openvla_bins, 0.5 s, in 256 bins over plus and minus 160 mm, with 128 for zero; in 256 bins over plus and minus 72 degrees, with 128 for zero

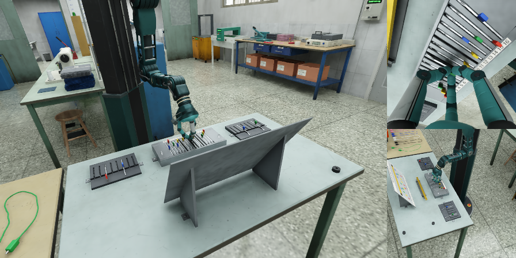R -18 31 968, 10 86 50, -47 -41 78, 3, tips 0 -10 152, 8 5 152, -9 5 153. Base. Camera 1375, -6 -88 -48

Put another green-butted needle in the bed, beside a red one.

128 132 131 128 130 129 0 128 128 128 128 128 128 128 128 128 128 128 128
